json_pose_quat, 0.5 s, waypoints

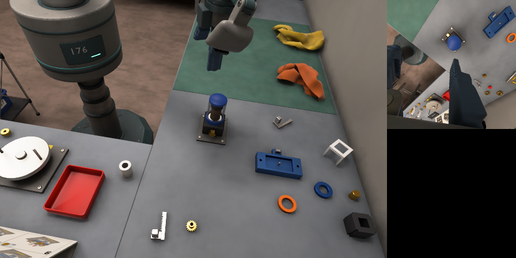R 647 223 1055, -1 0 -100, 97 -22 -1, 90. Camera 1029 -79 1390, -53 36 -77, 50 86 6
{"arm": {"position": [0.647, 0.223, 1.055], "rotation": [0.004, -0.783, -0.623, 0.002], "gripper": 0.090}}

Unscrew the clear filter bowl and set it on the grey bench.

{"arm": {"position": [0.653, 0.215, 1.006], "rotation": [-0.002, -0.955, -0.298, 0.001]}}
